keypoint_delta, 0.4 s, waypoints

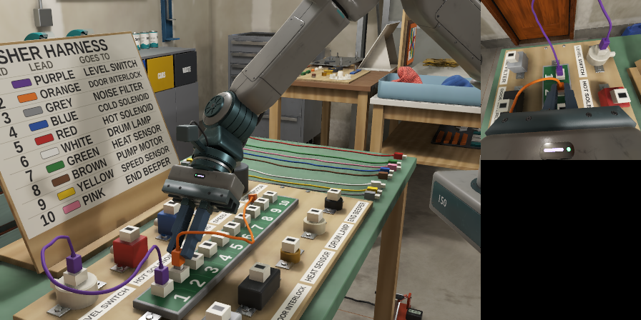R -85 349 674, -31 72 -62, -89 1 45, 13. Base. Camera 417, 0 30 95, 100 0 0

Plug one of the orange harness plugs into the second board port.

R499513497489501506511501494 B501500500
